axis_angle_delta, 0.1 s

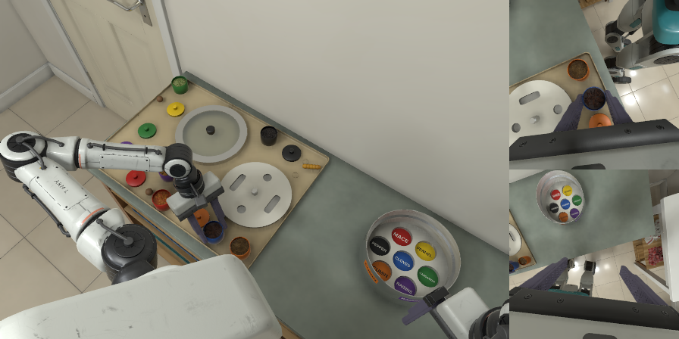R 416 -144 1155, 0 0 -100, 0 -100 0, 128. L 221 344 849, 6 -31 -95, -98 -18 -1, 53. Base. Camera 155 -80 1808, 22 48 -85, 89 -46 -3

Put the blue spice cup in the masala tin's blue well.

right position: 0.0 0.0 0.0
left position: 1.5 -1.2 3.6; rotation: 0.03 -0.02 1.00 1.0; gripper: 4.3
base: 0.0 0.0 0.0
